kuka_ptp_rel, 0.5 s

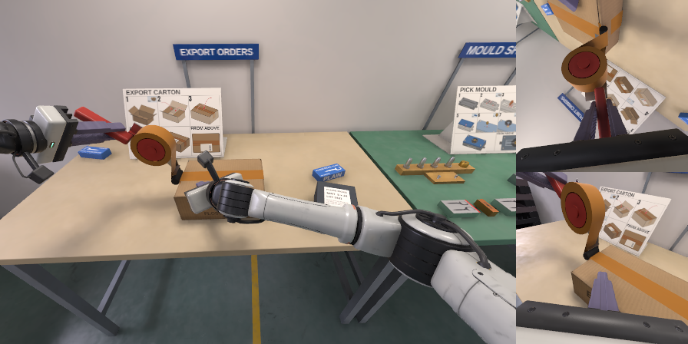R joints 69 1 -84 81 -158 50 57, 589 203 971, 67 54 -51, 63 -78 0, 0. L joints 110 81 -114 93 -65 18 -151, 638 428 1115, 89 -30 -36, -7 67 -74, 22. Torso joints 389. Base. Head 4 38. Camera 155 6 1371, 79 5 -61, 7 -100 0

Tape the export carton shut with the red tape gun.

R: PTP_REL {A1 -0.02, A2 0.11, A3 0.01, A4 0.21, A5 -0.08, A6 0.07, A7 0.06}
L: PTP_REL {A1 -0.58, A2 -0.32, A3 -0.64, A4 0.94, A5 -1.33, A6 -1.62, A7 2.05}
L: GRIP(0.5)
